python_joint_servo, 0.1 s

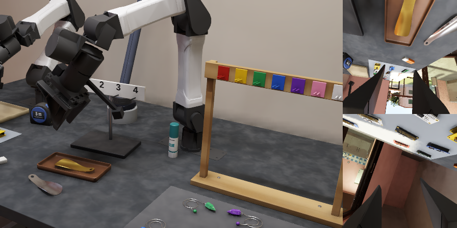R joints 8 -45 155 3 95 -31, 354 -295 131, 92 5 -40, -26 82 -50, 75. L joints 25 3 104 47 63 -47, 367 102 123, 16 -57 -80, 98 21 4, 55. Camera 1072 815 508, -81 -47 -34, -52 85 5
right.servo_j([0.141, -0.783, 2.707, 0.055, 1.651, -0.544])
right.gripper.move(0.075)
left.servo_j([0.442, 0.047, 1.821, 0.822, 1.105, -0.819])
left.gripper.move(0.055)

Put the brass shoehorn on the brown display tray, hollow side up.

finish()
